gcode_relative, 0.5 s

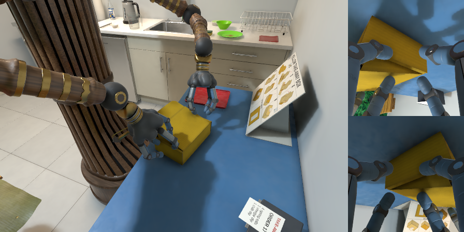R 557 -281 879, 35 33 -88, 6 93 37, 63, tips 0 -42 178, 42 1 179, 1 41 179, -42 0 179. L 623 -27 879, 14 -46 -88, 40 84 -38, 64, tips 0 42 179, 42 -1 179, 1 -41 179, -42 0 179. Base. Camera 802 -721 1408, -33 71 -62, 92 39 -3

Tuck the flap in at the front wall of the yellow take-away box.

T1 G91 G1 X9.2 Y-14.9 Z82.0 A1.9 B3.0 C-3.4 S63.8
T1 M100 (index) -0.3 -0.9 -0.6
T1 M100 (middle) -2.3 2.3 -0.2
T2 G91 G1 X16.7 Y9.1 Z82.2 A0.2 B3.6 C3.3 S63.5
T2 M100 (index) -0.2 0.9 0.4
T2 M100 (middle) -1.0 -1.6 -0.2
